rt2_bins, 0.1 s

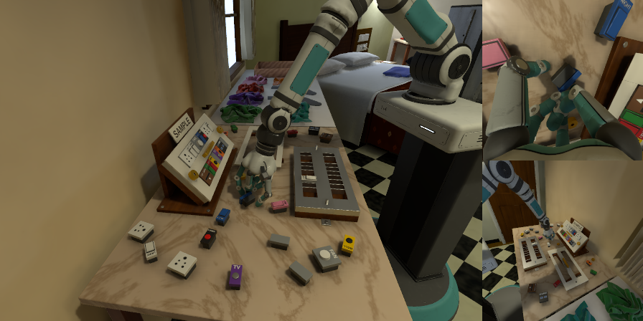R 667 68 801, 33 5 -94, 42 -90 10, 44, tips 0 -45 147, -20 7 91, 13 18 147, -13 18 148, 14 4 117. Base. Camera 779 683 1294, -13 -85 -51, -98 17 -5

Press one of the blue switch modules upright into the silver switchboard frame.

0 128 128 128 128 128 128 179 128 127 128 128 128 128 128 128 128 128 128 127 128 128 128 128 128 128
